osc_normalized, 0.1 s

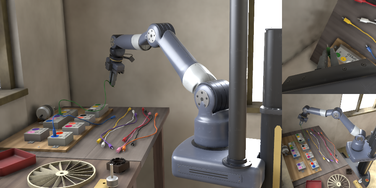R 699 -314 151, 32 -13 -94, -85 40 -35, 11. Base. Camera -314 1203 458, 48 -86 -20, -88 -48 -4

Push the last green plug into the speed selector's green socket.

[0.021, 0.031, 0.028, 0.080, -0.050, -0.075, 0.99, 0.000, 0.000, 0.000]
